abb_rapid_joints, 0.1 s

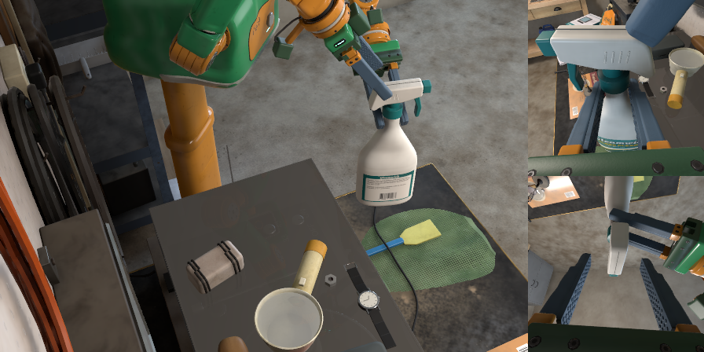R joints 155 -12 124 70 61 91 111, 434 -229 543, 50 26 -82, -46 89 0, 62. L joints 129 -8 -124 78 56 -5 -94, 459 -216 447, 49 -78 -39, -85 -52 -1, 30. Torso joints 886. Camera 608 -1029 1227, -29 60 -75, 92 38 -5
T_ROB_R: MoveAbsJ [155.3,-12.0,123.5,70.2,60.8,91.5,111.4], vmax, fine, tool0;
T_ROB_R: g_MoveTo 62.0;
T_ROB_L: MoveAbsJ [128.5,-8.2,-124.3,78.2,55.9,-5.1,-94.5], vmax, fine, tool0;
T_ROB_L: g_MoveTo 29.6;
Set_torso [886.2];

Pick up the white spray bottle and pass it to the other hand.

T_ROB_R: MoveAbsJ [153.4,-15.3,124.8,75.7,63.3,87.0,110.2], vmax, fine, tool0;
T_ROB_L: MoveAbsJ [128.2,-7.6,-123.4,78.6,55.2,-5.7,-94.7], vmax, fine, tool0;
T_ROB_L: g_MoveTo 23.9;
